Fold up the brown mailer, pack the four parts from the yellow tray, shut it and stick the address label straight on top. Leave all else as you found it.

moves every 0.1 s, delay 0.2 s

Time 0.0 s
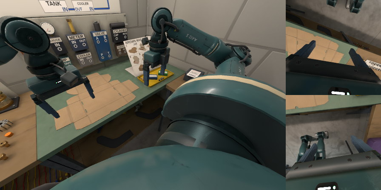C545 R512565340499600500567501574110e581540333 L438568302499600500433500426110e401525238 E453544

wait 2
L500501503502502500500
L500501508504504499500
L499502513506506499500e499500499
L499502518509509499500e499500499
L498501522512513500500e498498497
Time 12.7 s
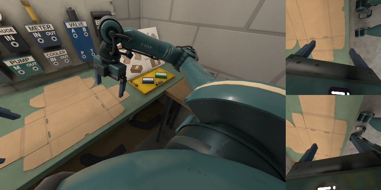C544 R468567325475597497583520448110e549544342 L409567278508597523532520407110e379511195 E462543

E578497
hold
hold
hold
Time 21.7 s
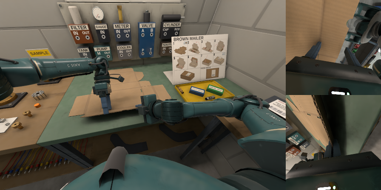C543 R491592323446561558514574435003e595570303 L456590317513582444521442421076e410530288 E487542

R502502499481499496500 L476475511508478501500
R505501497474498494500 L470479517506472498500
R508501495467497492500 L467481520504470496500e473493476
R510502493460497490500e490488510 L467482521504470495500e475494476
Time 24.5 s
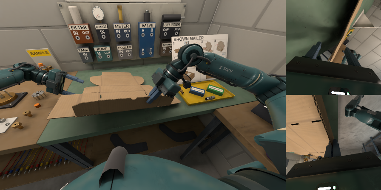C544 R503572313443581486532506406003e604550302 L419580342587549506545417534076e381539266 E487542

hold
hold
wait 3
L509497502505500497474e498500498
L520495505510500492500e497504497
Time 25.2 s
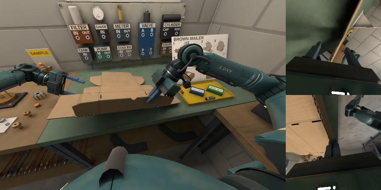C544 R503572314443581486532506406003e604550302 L419580342587549507544417534076e381539266 E487542

R500499500 L528498506510500488500e499510498
L533503506507499486500
L534506505505498486500
L532506505505498486500
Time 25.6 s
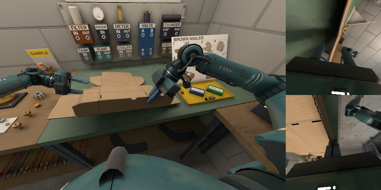C543 R503572314443581486532506406003e604550302 L428579344592536512533408523051e380541265 E487542

L526505504504498489500
L519504503502499493500
L510501502
L504501500
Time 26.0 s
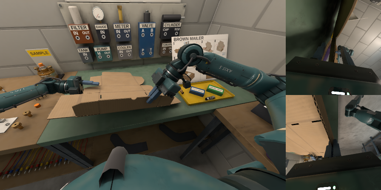C544 R503572314443581486532506406003e604550302 L440582346597519516516403518050e382549266 E487542

hold
hold
L501501501500500500460
L502501502500500500460
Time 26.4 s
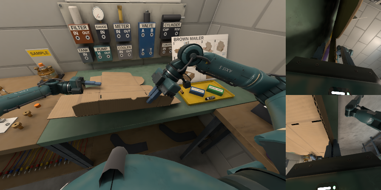C544 R503572314443581486532506406003e604550302 L442582346597517516514403518050e382551266 E487542

L503501502500500500460
L502501501500500500464
hold
L501500500502500501500
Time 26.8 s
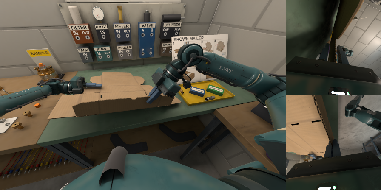C544 R503572314443581486532506405003e604550302 L443582347597517516514403518022e383551267 E487542

R499502500 L501499501509502502500
R498505502500500500500 L502498503516503504500
R497507503500500499500 L502499504520504505500
R496507504500500498500 L502500505522504505500
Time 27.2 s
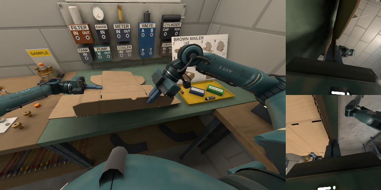C544 R503573314444581486532506405003e604550302 L443582347597518516517402509002e383551267 E487542

R496509505501501498500 L502502505525505505500
R496510505502501499500 L502503504527505506500
R496510505502501499500 L503503503530505506500e501502501
R496510506502501498500 L503503502531505506500
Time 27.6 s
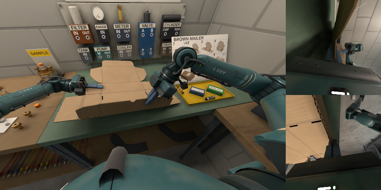C544 R502577315448584487532505405003e602550303 L443582350597520516523406476002e384553268 E487542

R495511506502501498500 L503504502532505506500
R495511506502502498500 L503506501532504506500
R495511506502502498500 L503506500531504506500
R495511506503502499500 L503507499531503506500
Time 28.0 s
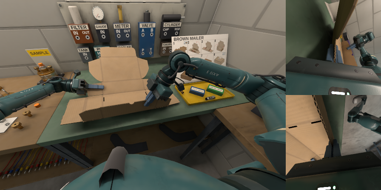C544 R501582317452587490531506405003e599551305 L444583351596521518528427437002e384554268 E487542

R495511506503502499500 L503508499530503505500
R495510506502502498500 L503508498528503505500
R496508505501502499500 L503508498525502504500
R496507505501501499500 L503508497523502504500e498508494
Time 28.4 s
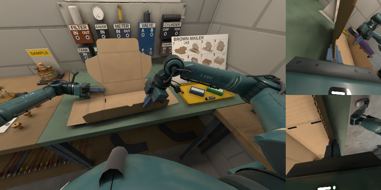C543 R499587320456589494529508405003e596552307 L444586351595521523529462412002e383559266 E487542

R496507504501501499500 L503506497520502503500
R496508504 L503506498516501503500
R497508504500501500500 L503504498511501502500
R497509503499501500500 L502502499507501501500
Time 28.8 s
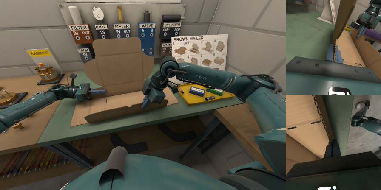C543 R498589321459591496527508404003e594553309 L445589350595518527528493404002e383563264 E487542

R497509503 L502501500
L502501500
hold
hold
R500509501503500500517
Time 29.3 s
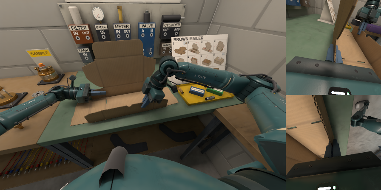C543 R498589322459591494527506404003e593553309 L445590350594518528528502404002e382564262 E487542

R503508499506500501500
R506498496510500503500
R510487493514500504500 L500500500501500500500
R515477490516500504500 L500500500
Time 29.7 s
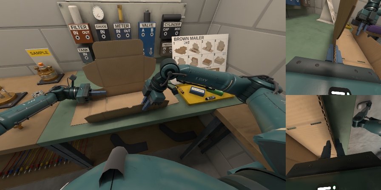C544 R499590321458591499527511404020e594553308 L446590349595518527528501404002e382564262 E487542

R519471488515499501500
R522471489508495482500
R524475492501492462500e458461532 Le500501500
R517482496499493466500
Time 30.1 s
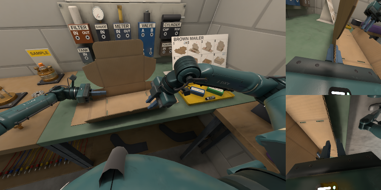C543 R506580316457588518528532409020e603549302 L446590349594518527527502404002e382564262 E487542

R509491498499497483500
hold
hold
hold
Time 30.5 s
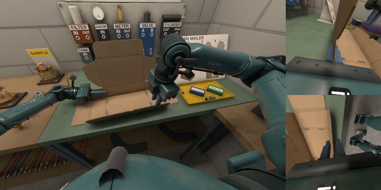C543 R512574315490598516544518412020e590538311 L446590349594518527528501404002e382564262 E487542

hold
R520510500499486501480
R540521501497473503500
R545528503497470503500
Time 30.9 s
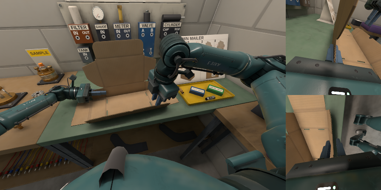C544 R512575315490598515546518413020e590538311 L446590349594518527528501404002e382564262 E487542

R535530506498472502500
R516531515499477502500
R501529525499481502500
R490511534501483503500
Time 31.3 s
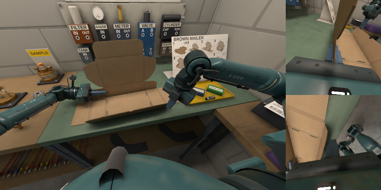C543 R529587317482598506577518439000e610545297 L446590349594518527528501404002e382564262 E487542

R484494536502481505500
R474488530503478507500
R464487518504474508500
R459489500505471508500
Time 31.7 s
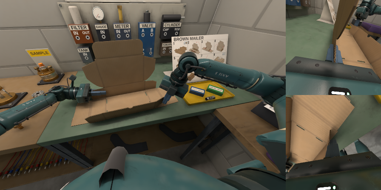C544 R524590331475597501589524462000e607548299 L445590349594518528528502404002e382564262 E487542

R459494484505470509500e482504513
R466502473505470510500e488505507
R475505473504471509500
R491490501502481506500
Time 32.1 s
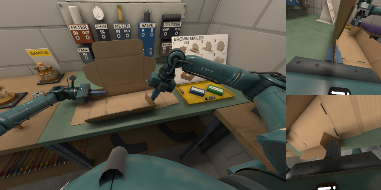C544 R507586329464593494593537503000e598550306 L446590349595517527527501404002e382564262 E487542

R506474532501493504500
R521478548501501507500
R532493550502505513500
R539506548502506518500
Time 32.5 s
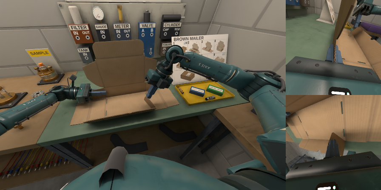C544 R505581333457590488586544526000e595550308 L446590349595518527527501404002e382564262 E487542

R541511547503506519500
R534515549503506518500
R523517552502506517500
R502519551502504514500
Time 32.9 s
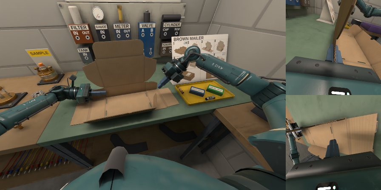C544 R521583354435576495574564520000e604554301 L446590349595518527527501404002e382564262 E487542

R484518542502503509500
R475512514502502504500
R475505485
R483501465501501498500
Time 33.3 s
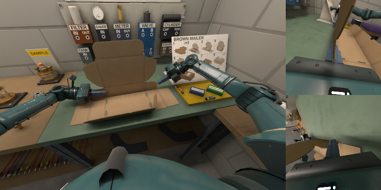C544 R520590373422563501562576518000e597561304 L446590349595518527527501404002e382564262 E487542

R488500458502501496500e524492484
R482500460502500496500e517491489
R470500467502500496500e503496499
R461500481502500496500
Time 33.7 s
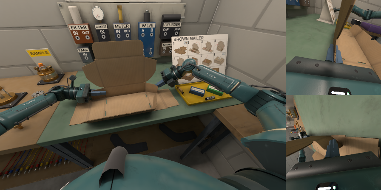C544 R514591359425566504565574518000e603561300 L445590349595518527527501404002e382564262 E487542

R457499495502500496500
R459499511501501496500
R465500521501501497500
R478500518501500498500
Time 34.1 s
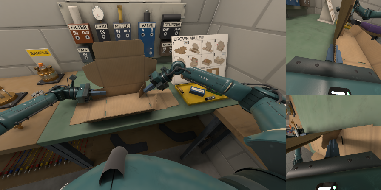C544 R498590353429570506569569520000e599560303 L445590349595518527527501404002e382564262 E487542

R496498507
R520489490
R541479477500500500500
R553474476497498496500 L500498499501500499500
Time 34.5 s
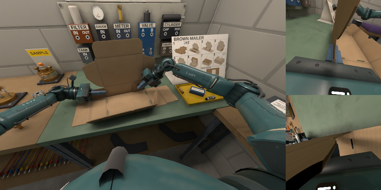C544 R491590357431572507571567521000e589560310 L446589349594518528528501404002e382564262 E487542

R558473482494495491500 L499497499501500498500
R560473490492492487500 L497495500501500496500
R563475494491490485500 L497494500502500495500
R565482494491491489500 L497493500503500495500
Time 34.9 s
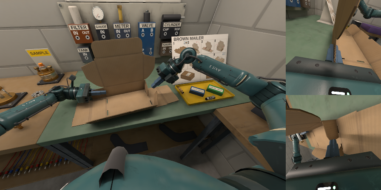C544 R514579349437578500576562521000e603554301 L446589349595516528528501404002e382564262 E487542

R565491493493494494500e519488483 L497492500502500495500
R563504492495497500500e526495472 L498493499502500495500
R559517491497499504500e527499468 L498495499502500496500
R539533493
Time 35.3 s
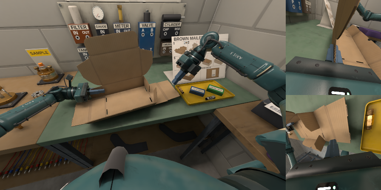C544 R541573347448584486581554523000e609547297 L444585349596509528528501404002e382565261 E487542

R518543497
R500543498500499500500
R490536497
R481523494500500500500
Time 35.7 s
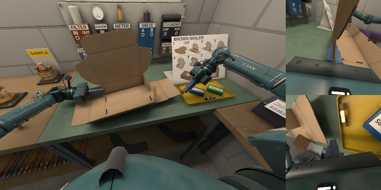C544 R554587345445582484579557523000e618549286 L444585349596506528528502404002e382566261 E487542

R477512493
R483504495
hold
hold
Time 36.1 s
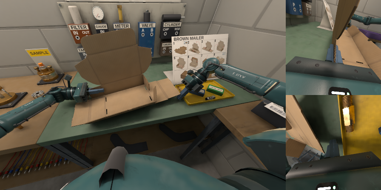C544 R546596342445582484578558523000e617552287 L444585349596506528528502404002e382566261 E487542

hold
hold
R495489503501501497540 L501502500500500501500
R490478505501503495540 L502505501500500503500
R486471501501512496540 L503508501499500505500
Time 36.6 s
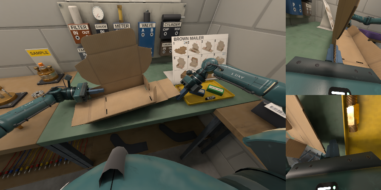C544 R546596342445582484579557523000e616552287 L444585349596507528528502404002e382566261 E487542

R485472493500523498540 L504509501499501506500
R483474485500531498540 L504508500499501506500
R479478481500536497540 L502507500499500505500
R477484479500537497540 L501505500
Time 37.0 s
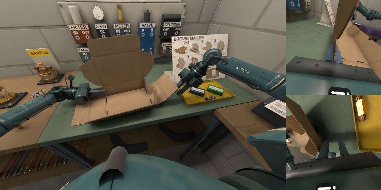C544 R540584341448585497585552504035e617549287 L445588349595513527527502404002e382565262 E487542

R475488477499537498540
R472492476498537499540e492495513
R467495476498536499540
R464498479499533499535
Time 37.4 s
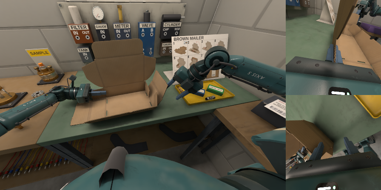C544 R530578332457587523577548459071e619546284 L446590349595517527527501404002e382565262 E487542

R461501482499531500500
R463506485500526500500
R467514488500517501500
R476516491499509500500
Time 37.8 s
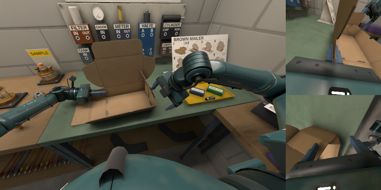C544 R515578323473588539550547427107e606547300 L445590349595517527528501404002e382565262 E487542

R489511495e486502509 L500500501501499500500
R497504498499500500500
hold
R500502500
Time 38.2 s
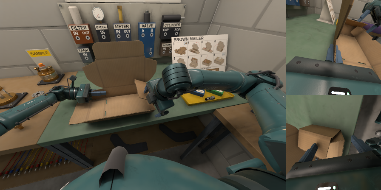C544 R507582320478588542541548422110e592549310 L445590349595518527527502404002e383564262 E487542

hold
R500502500499500500460
R494501502499503499460
R486501504499505499460
R485502507499501499464 L500500501
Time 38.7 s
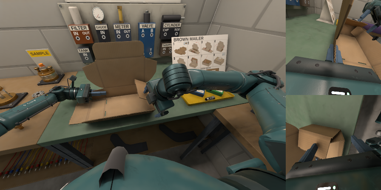C543 R507582320478588542540548422110e592549310 L445590349595518527527502404002e382564262 E487542

R489502511499495500500
R491504513498493500500
R491505513499493500500
R492507509499493500500
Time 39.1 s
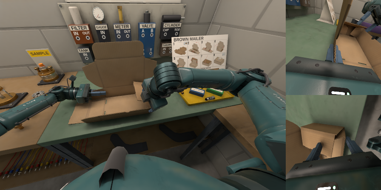C543 R502582323479588543539548421074e587549313 L445590349594518527527502404002e382564262 E487542

R493509506499494500500
R496511505498495499500
R499512504496495498500
R502514504494496497500
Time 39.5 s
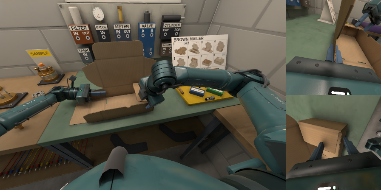C543 R499584326476588540546547425065e586550313 L445590350594518528528502404002e382564262 E487542

R504515504493496496500
R508515505491494494500
R512513506488492491500
R516511505487487489500
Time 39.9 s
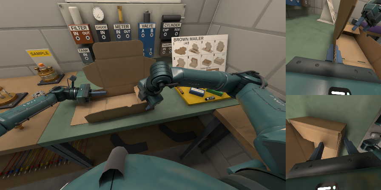C543 R499589327477592532553539425065e586552313 L445590349594518528528502404002e382564262 E487542

R518508503488481489500
R519506502492475489500
R517504503499469490500
R512503510508464491500
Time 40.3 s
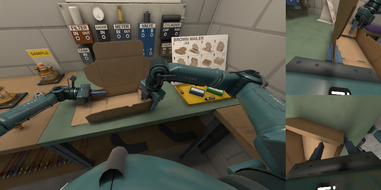C544 R505593329487598513571519432065e586551313 L446590349594518528528502404002e382564262 E487542

R505502518515461491500
R498500526521461491500
R493499531526464491500
R492499531527471492500
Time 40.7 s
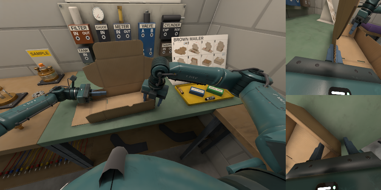C543 R509594333493598517597511477065e587549313 L446590350594518528528502404002e382564262 E487542

R492499528524478493500
R495499518516488496500
R497499507
hold
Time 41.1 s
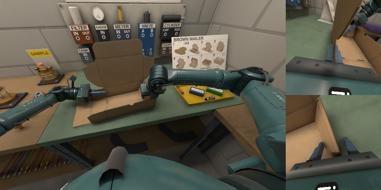C543 R506594346490587549597499523065e587548313 L445590350594518529529502404002e382564262 E487542

R500500500500500500500
hold
R501500500500500500460
R501501502500500499460
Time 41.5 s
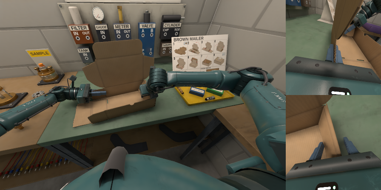C544 R505594347488584553596496527065e587548313 L445590350594518529529502404002e382564262 E487542

R501502505500498499460
R501503506500497499460
R502503506501497499460
R502502506501497498462
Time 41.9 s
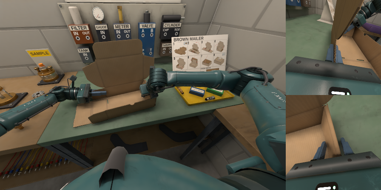C544 R505594349488584553596496529043e587548313 L446590350594518529529502404002e382564262 E487542

R504503506500498498500
R503505505500500497500
R502507503
hold
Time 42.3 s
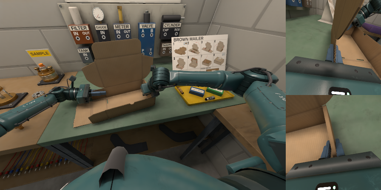C543 R506594351483583553594497534011e589548312 L445590350594518530530502405002e382565262 E487542

R501506501
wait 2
L503499498500503500517
L498499496
L482496492
